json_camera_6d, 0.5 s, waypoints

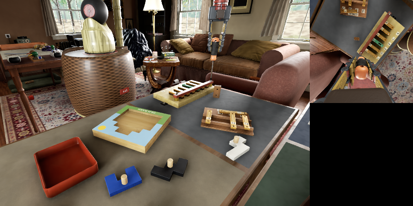R 299 -280 845, 2 90 44, -98 -6 18, 34. Camera 348, -1 -90 -43
{"arm": {"position": [0.299, -0.280, 0.845], "rotation": [-0.188, 0.432, -0.882, -0.982, -0.064, 0.178], "gripper": 0.034}}

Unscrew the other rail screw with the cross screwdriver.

{"arm": {"position": [0.302, -0.279, 0.844], "rotation": [0.840, 0.216, -0.498, -0.542, 0.377, -0.751], "gripper": 0.000}}
